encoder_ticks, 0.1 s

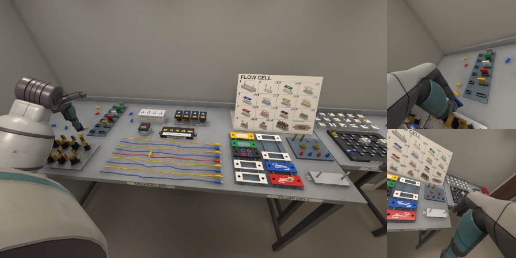R joints 77 54 -36 131 -128 100 -127, 629 -230 222, 0 0 -100, 100 0 0, 119, tips 21 -14 152, 30 130 154, 6 130 155. L joints 1 40 61 122 22 -102 43, 326 800 134, 3 8 -100, -24 -97 -9, 0, tips 22 -46 153, 25 -68 155, 8 -55 82. Torso joints 453. Base. Head 36 40. Camera 198 50 560, 62 45 -64, 59 -81 0
2920,2662,1639,3537,591,3184,606,119,21,-14,152,30,130,154,6,130,155,2063,2508,2747,3440,2293,888,2538,0,22,-46,153,25,-68,155,8,-55,82,453,0,0,2048,2457,2504

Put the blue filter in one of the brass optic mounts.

2920,2662,1639,3537,591,3184,606,119,21,-14,152,30,130,154,6,130,155,2068,2503,2734,3465,2206,782,2639,0,22,-55,150,27,-59,152,8,-55,79,453,0,0,2048,2457,2504
